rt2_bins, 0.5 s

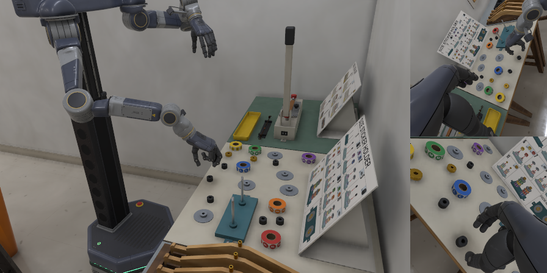R 601 -144 81, -1 0 -100, 90 44 -1, 43, tips 15 18 124, 24 76 126, 6 76 125, -10 40 66, -21 39 60. L 435 171 417, 0 0 -100, -82 57 0, 96, tips 15 12 123, 21 -106 124, 4 -106 125, -13 -107 122, -28 -104 102. Base. Camera 1079 -1036 697, -42 79 -45, 89 45 -5

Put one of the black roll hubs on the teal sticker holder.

0 135 132 114 127 127 137 138 128 128 128 128 128 128 128 128 128 128 128 128 128 128 128 128 128 128 128 128 128 0 128 128 128 128 128 128 128 128 128 128 128 128 128 128 128 128 128 128
